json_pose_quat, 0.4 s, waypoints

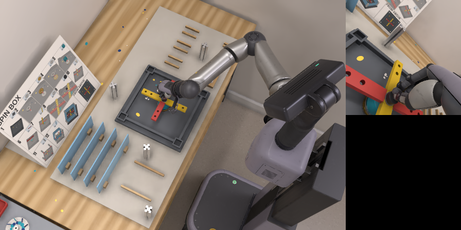R 502 -120 110, 2 0 -100, 96 -27 2, 0, tips 13 38 103, 19 42 105, 4 39 104, -8 34 52. Base. Camera 227 587 1608, 13 -40 -91, -90 -43 6
{"arm": {"position": [0.502, -0.120, 0.110], "rotation": [0.005, 0.798, 0.603, 0.007], "gripper": 0.000, "thumb": [0.013, 0.038, 0.103], "index": [0.019, 0.042, 0.105], "middle": [0.004, 0.039, 0.104], "ring": [-0.008, 0.034, 0.052]}, "base": [0.000, 0.000, 0.000]}

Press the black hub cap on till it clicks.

{"arm": {"position": [0.500, -0.121, 0.107], "rotation": [0.001, 0.797, 0.603, 0.000], "thumb": [0.015, 0.052, 0.097], "index": [0.018, 0.036, 0.102], "middle": [0.004, 0.033, 0.101], "ring": [-0.008, 0.034, 0.049]}}
